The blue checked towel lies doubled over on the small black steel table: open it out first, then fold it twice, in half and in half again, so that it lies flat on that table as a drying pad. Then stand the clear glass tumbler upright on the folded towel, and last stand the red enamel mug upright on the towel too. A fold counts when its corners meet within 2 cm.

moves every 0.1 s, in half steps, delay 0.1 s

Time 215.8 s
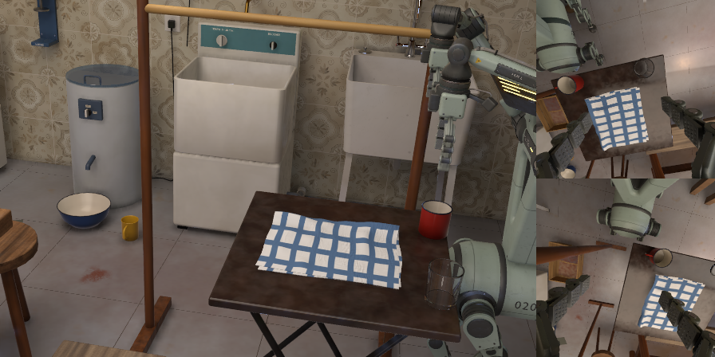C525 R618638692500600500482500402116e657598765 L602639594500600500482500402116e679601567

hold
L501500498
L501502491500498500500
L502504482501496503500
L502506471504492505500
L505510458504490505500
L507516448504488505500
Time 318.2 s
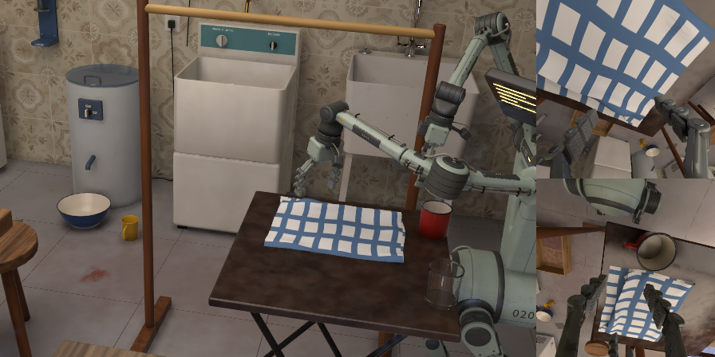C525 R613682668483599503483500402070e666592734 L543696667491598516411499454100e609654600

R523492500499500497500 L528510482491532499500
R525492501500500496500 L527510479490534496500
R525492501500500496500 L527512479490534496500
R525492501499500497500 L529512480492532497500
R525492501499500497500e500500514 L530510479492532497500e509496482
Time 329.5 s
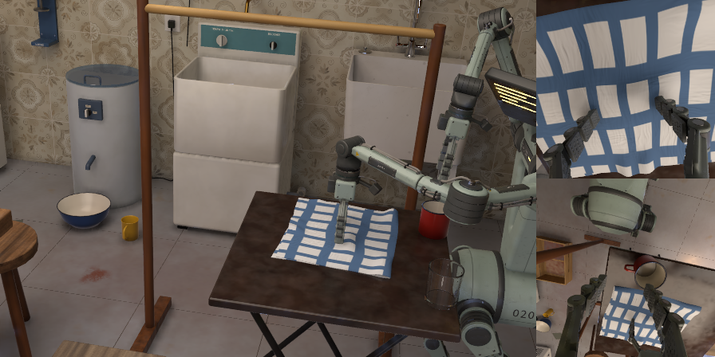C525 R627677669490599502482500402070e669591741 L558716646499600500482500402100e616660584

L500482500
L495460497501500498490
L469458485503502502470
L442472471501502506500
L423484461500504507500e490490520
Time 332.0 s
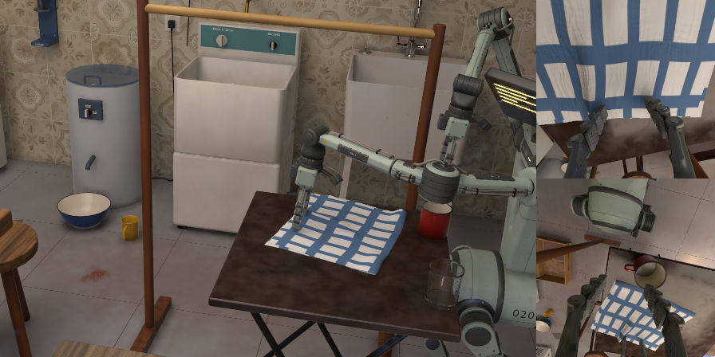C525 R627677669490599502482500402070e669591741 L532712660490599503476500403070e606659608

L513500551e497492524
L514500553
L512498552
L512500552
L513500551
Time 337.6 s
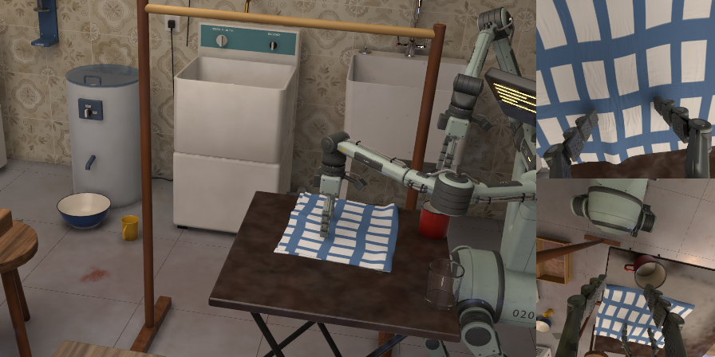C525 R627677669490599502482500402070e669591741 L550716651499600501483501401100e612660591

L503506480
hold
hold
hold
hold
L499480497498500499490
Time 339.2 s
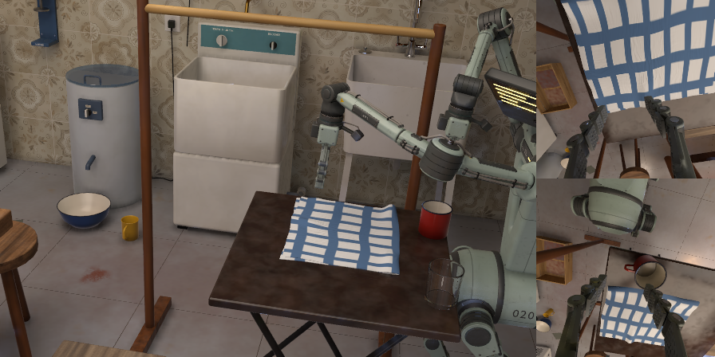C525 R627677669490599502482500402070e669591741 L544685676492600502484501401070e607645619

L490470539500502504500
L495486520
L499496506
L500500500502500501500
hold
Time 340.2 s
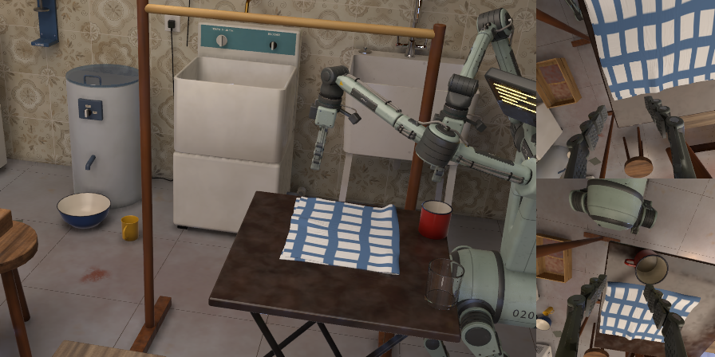C525 R617678669486599502482499402070e665593736 L542679683490599503483501402070e607643624

R376508524503500518500e477514469
R428502517504500512500e490508482
R474500507e499502490
R494500501
hold
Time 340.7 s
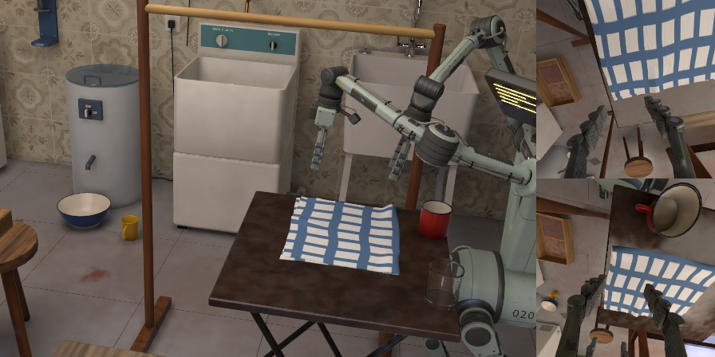C525 R595680673477597505482501402070e662595732 L542679683490599503483501401070e607643624

R500500500499500502500
R500502500 L500502500
R500512500e502512501 L500512500e503508499
R500528500e500530500 L500530500e502524501
R500544500e500540500 L498544499e500540500
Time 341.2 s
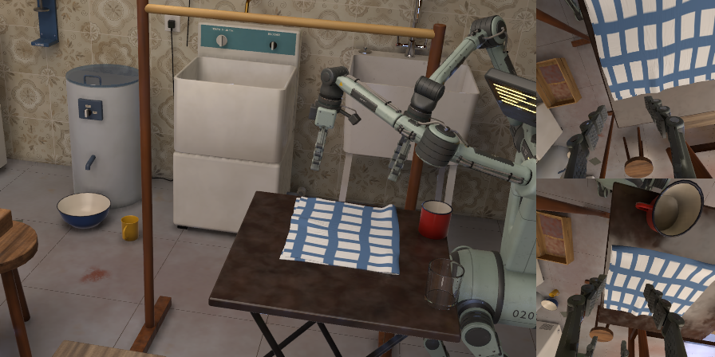C525 R595682673476597504482500402070e662598732 L542681683490599503483501402070e607645624

R500552500e498542499 L500552500e498546496
R500548500e498542499 L500548500e499544497
R500540500e500542500 L500542500e500542500
R500540500e500542500 L500540500e500542500
R500540500e500542500 L500540500e500542500
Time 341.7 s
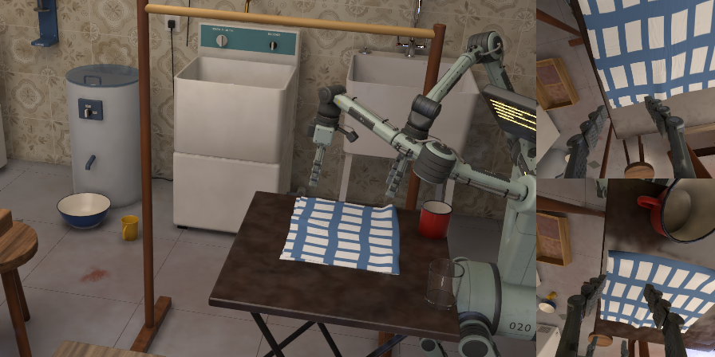C525 R595695673476597504482500402070e662610732 L542694683490599503483501402070e607657624

R500534500e502540501 L500534500e501538503
R500520500e503532502 L500520500e502526504
hold
hold
hold
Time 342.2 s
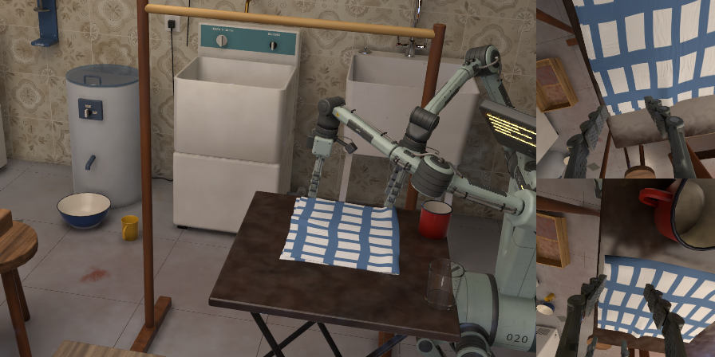C525 R595701673476597504482500402070e662616732 L542700683490599503483501402070e607663625

hold
hold
Re508496491
Re522488472
Re535482458
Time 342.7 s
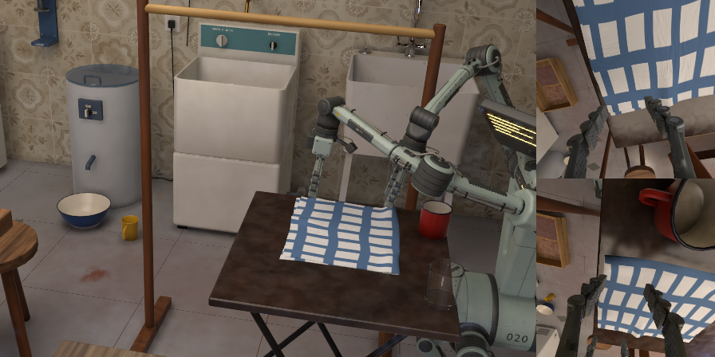C525 R595701673476597504482500402070e664615729 L542700683490599503483501401070e607663625

R501500498e537484455
Re536488454
Re526492466
hold
hold
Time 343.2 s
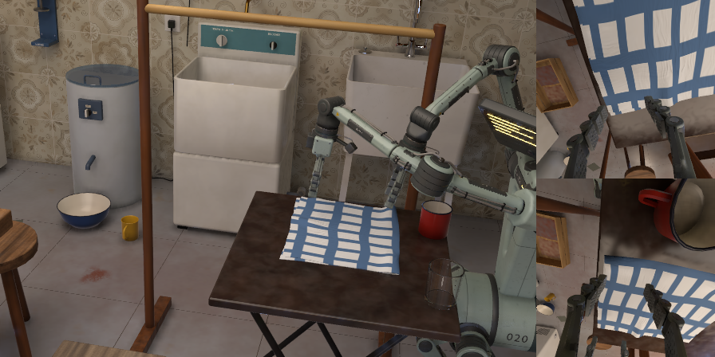C525 R595701673476597504482500402070e672612720 L542700683490599503483501402070e607663625

R499520502e487506506 L500520500
R500538500e474512515 L502540501
R500544500e469514516 L502548501
R500538500500498500500e470514514 L502542501
R501528498e476512511 L500530500
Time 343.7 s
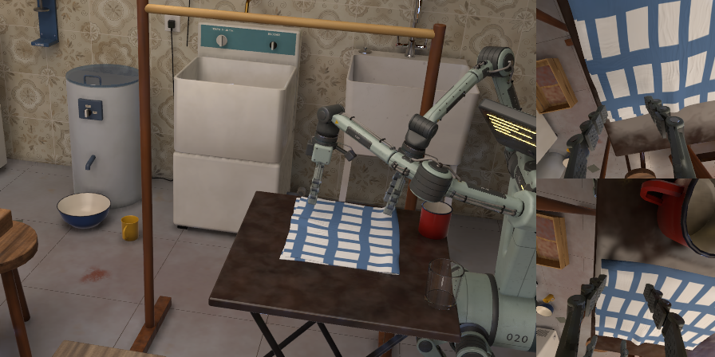C525 R595709673476597504482500402070e666615723 L543708683490599502483501402070e606667622

R500520500e482508510 L500522500
R500514500e485508509 L500516500497500501500
R500512500e486508508 L500514500
R500508500
R500504500500500500490 L501504498501500498490
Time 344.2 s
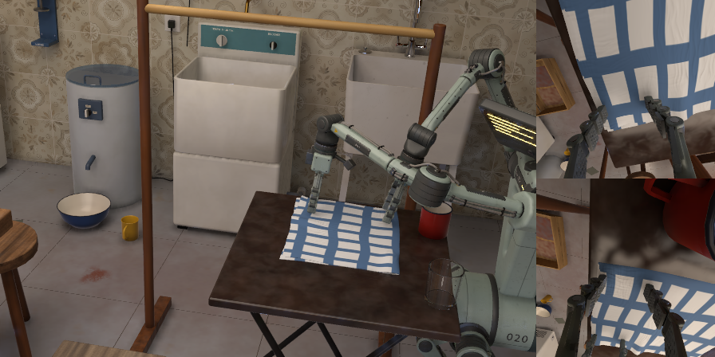C525 R595713673476597504483500401070e662617726 L542713683489599501483500401070e606669621

R500502496501500498490 L499502497501502498486
R500500493501500498490e491506504 L498500492500502500490
R499500490e488508509 L499500490499500502490
R499498490e488508509 L499498490500500500490
R499498490500500500490e488506504 L497498489498500499461
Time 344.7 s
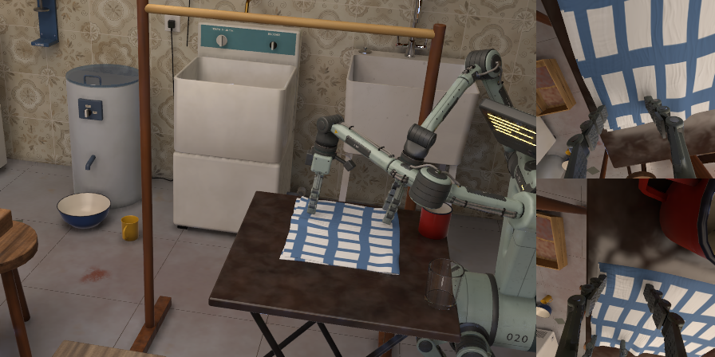C525 R595713671477597504483500401063e660618727 L542713682489599502482500402062e606669619

R496502491500500500490e488506504 L497502489498500499490
R496502491500500500490e488508504 L498502492500500500460
R498502492500500500490e488510504 L498504492500500500460
R498504492500500500490e488510504 L497506489500500500490
R498506492500500500490e486510503 L497508489498500499490
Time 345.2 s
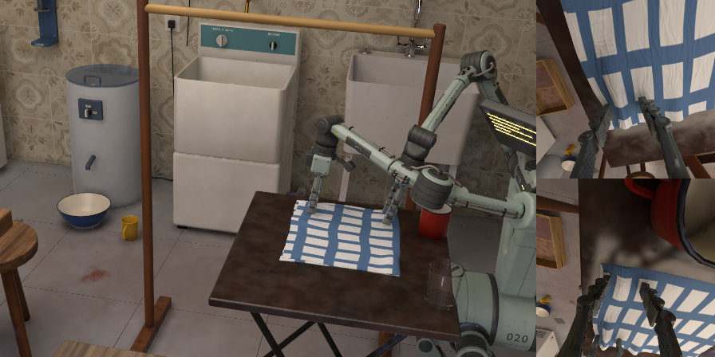C525 R594713669476597504483500401050e657620728 L542713679490599502482501402046e606669618

R497506493500500500490 L497508493498500499490
R498508499501500498490 L498508496497500501490
R500508500501500498490 L498508499499500502490
R500508500500500500490 L498508499500498500490
R501508503500500500490 L498508499498500499490
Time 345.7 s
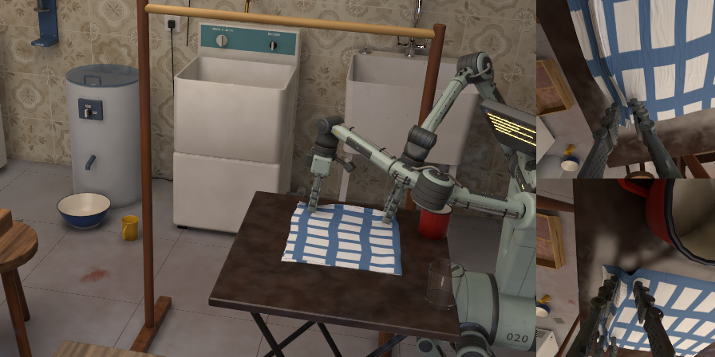C525 R594712667476597504483500401029e655621728 L542712678489599502482500402019e606669617

R501508503501500498490 L498508499498500499492
R501508503501500498490 L498506499500500500495
R500508500503500499492 L498506499500500500495
R501506503503500499494 L498506499
hold
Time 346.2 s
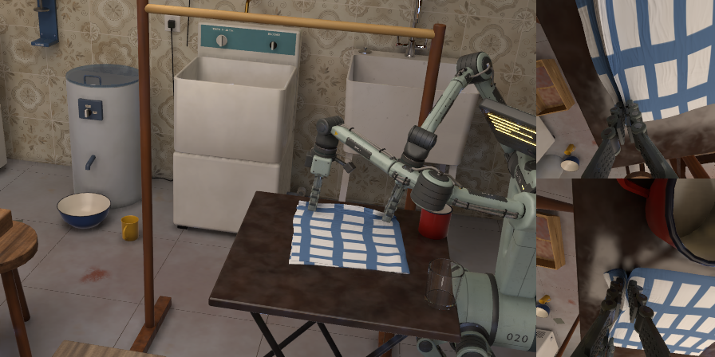C525 R594713667476597504483500402007e655621728 L542713678489599502482500402003e606669617

R500506500
hold
hold
hold
L498502499490500501509
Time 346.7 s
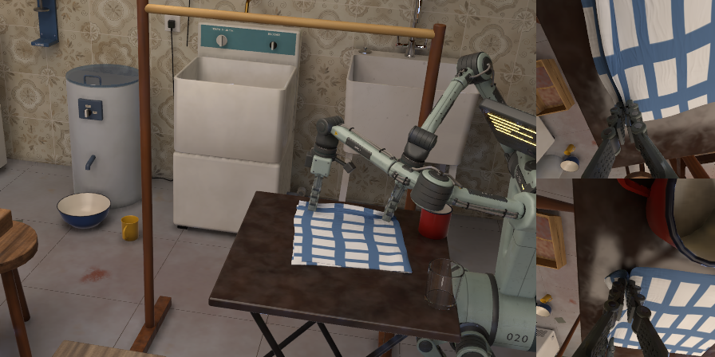C525 R594713668476597505483501402004e655621728 L542713678489599502482500402003e606669617

L498500499482500503517
L498498503483500504500
L500498507492500502524
L503502511
L502502513500500500511
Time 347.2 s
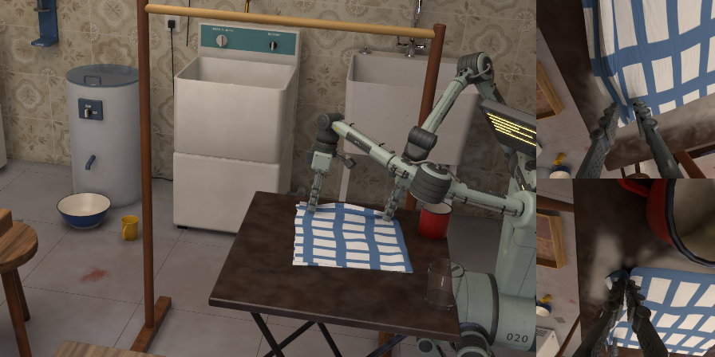C525 R594713668476597505483501402004e655621728 L542712679488599492482490402029e606667623

L502502513
L502502513500500500512
L500500514
L500500514499500502512
L500502512
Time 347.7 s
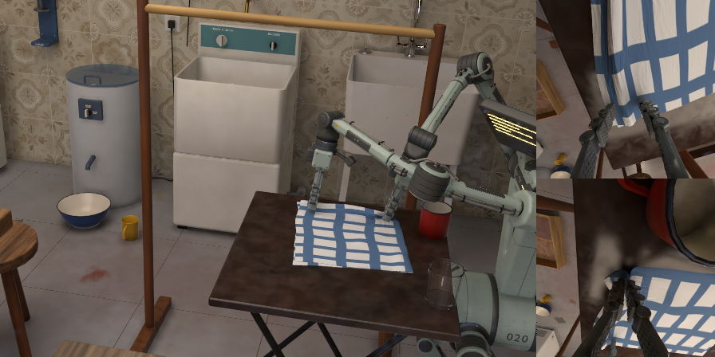C525 R594713668476597505483501402004e655621728 L543712683488599492482489402052e606667626

L501502510500500500508
L500502507
L500504504
L500506500508500498500
L498508499515500498500
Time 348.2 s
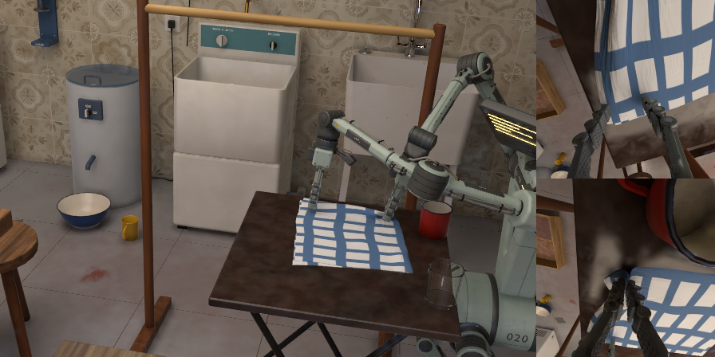C525 R594713668476597505483501402004e655621728 L543712685488599494482492402060e606668626

L498508496515500498500
L499506497514500497500
hold
hold
hold
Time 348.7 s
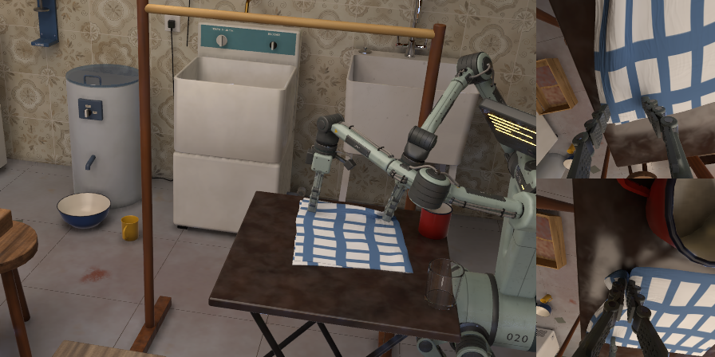C525 R594713668476597505483501402004e655621728 L543713684490599504482502402060e606670621

hold
L499504497500500500492
L499502494500500500490
L498502492500500500490
L498502492
L498502492
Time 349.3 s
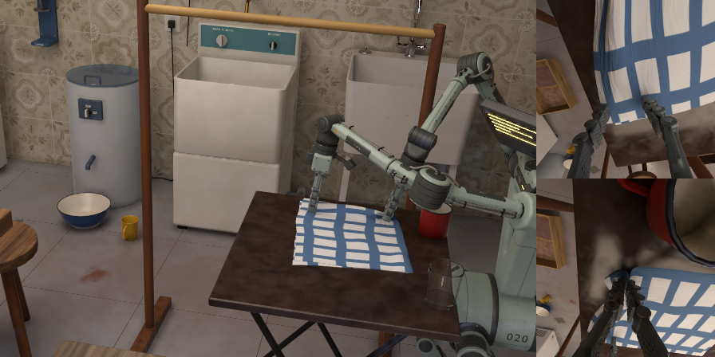C525 R594713668476597505483501402004e655621728 L543713683489599503482502402057e606670620

L497502493500500500490
hold
L499504497
hold
L500504500498500499497
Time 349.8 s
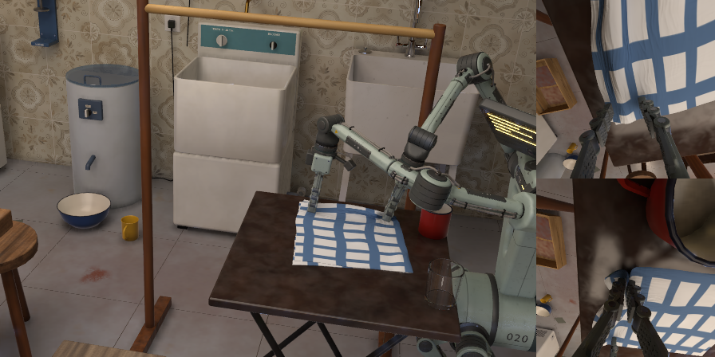C525 R594713668476597505483501402004e655621728 L542713682489599504482502402043e606670619

hold
hold
hold
L498506499503500499500
L498508499503500499493
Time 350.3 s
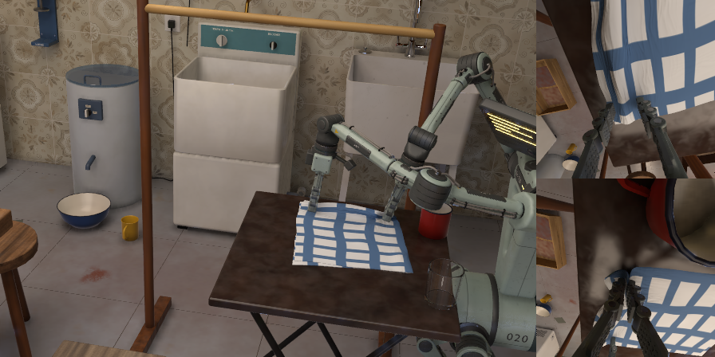C525 R594713668476597505483501402004e655621728 L542713682490599503482501402041e606670619

L499508497
L498508496501500498492
L497508493
L499508494
hold
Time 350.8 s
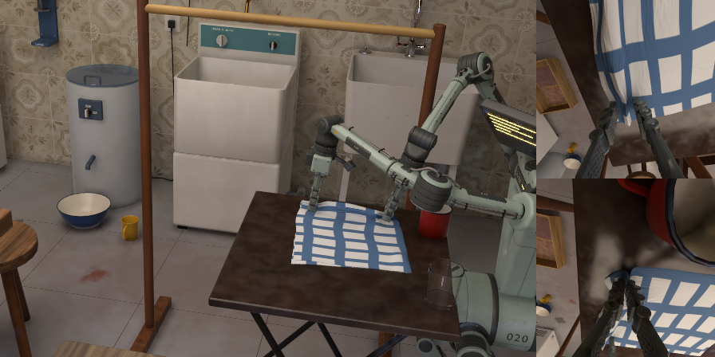C525 R594713668476597505483501402004e655621728 L542713681490599505482503402028e606670618

L498508496
hold
hold
L500508500493500500500
L500506500489500503509
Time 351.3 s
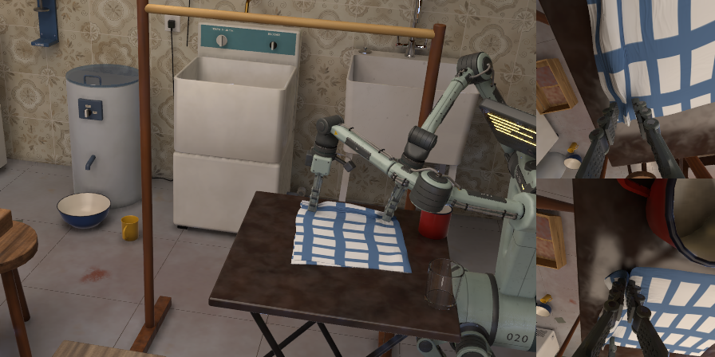C525 R594713668476597505483501402004e655621728 L542713680490599504482503402028e606670619

L499506497492500502500
L497508493496500500517
L496508491
L497508493497500501508e502494497
L498504496492500502500
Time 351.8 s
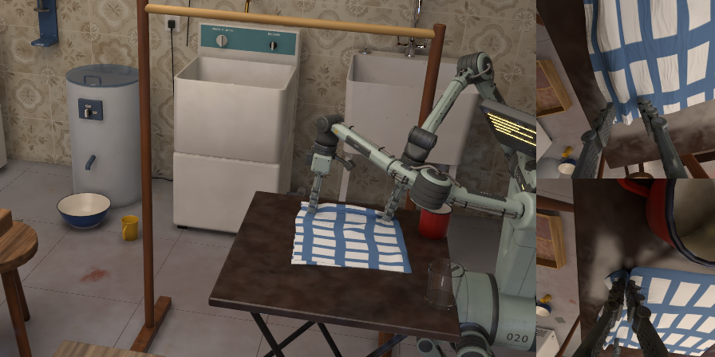C525 R594713668476597505483501402004e655621728 L542713679489599500482498402045e606669619

L499502497485500502518
L497504493487500502500
L497506486
L497506489497500501500
hold
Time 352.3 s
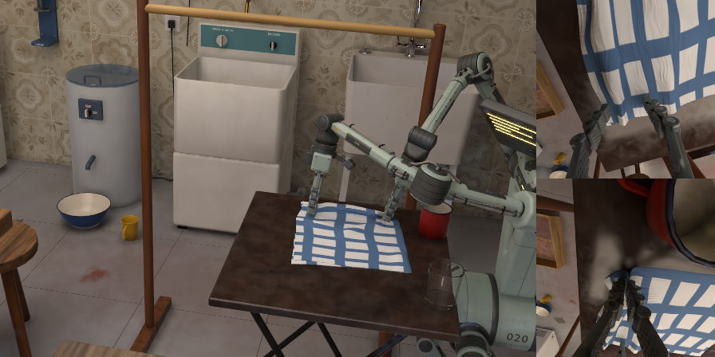C525 R594713668476597505483501402004e655621728 L542712677488599493483491402064e606668621

L498506499
hold
L498508499500500500500
L498510499506500499500
L499512497511500497500
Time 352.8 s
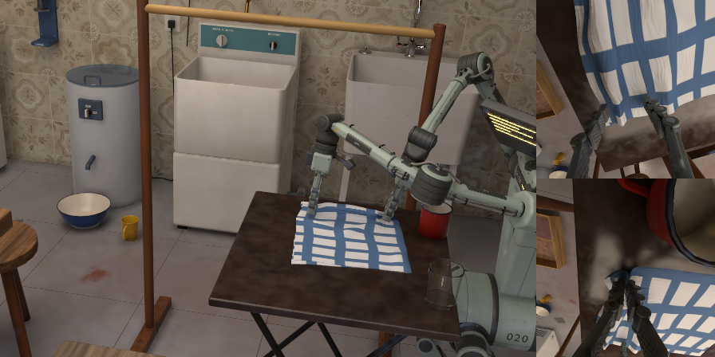C525 R594713668476597505483501402004e655621728 L542712677488599493483491402064e606668620

L498512496513500498500
L499514497510500499500
L498512499506500499500
L498510499501500498490
L499510497498500499490
